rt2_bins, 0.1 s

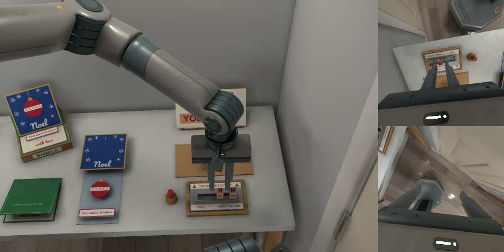R 404 -179 228, 0 0 -100, 0 -100 0, 128. L 592 168 72, 0 0 -100, -89 46 0, 26. Base. Camera 272 -355 1007, 28 59 -76, 89 -46 -3

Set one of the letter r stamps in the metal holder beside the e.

0 128 128 128 128 128 128 0 131 146 129 128 128 112 203 128 128 128
